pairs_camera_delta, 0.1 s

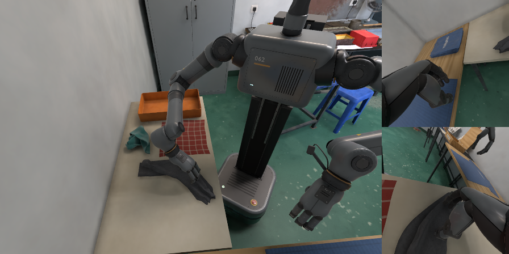R -12 203 844, 4 69 72, 83 37 -41, 65, tips 17 6 124, 27 87 125, 6 87 124, -16 87 121. L 338 260 576, 4 69 72, 72 -52 46, 28, tips 16 -25 123, 26 -69 125, 6 -69 125, -15 -70 121. Base. Camera 780, -4 -70 -71

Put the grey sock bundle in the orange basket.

R: position x=+1 y=+11 z=+10 rotation rx=-0.1 ry=-0.2 rz=-0.1 grip=+1 thumb thumb_x=+0 thumb_y=+0 thumb_z=+0 index index_x=+0 index_y=+0 index_z=+0 middle middle_x=+0 middle_y=+0 middle_z=+0 ring ring_x=+0 ring_y=+0 ring_z=+0 | L: position x=+0 y=+0 z=+0 rotation rx=+0.0 ry=+0.1 rz=+0.1 grip=+1 thumb thumb_x=+0 thumb_y=+0 thumb_z=+0 index index_x=+0 index_y=+0 index_z=+0 middle middle_x=+0 middle_y=+0 middle_z=+0 ring ring_x=+0 ring_y=+0 ring_z=+0 | base forward=+0 left=+0 turn_left=+0.0
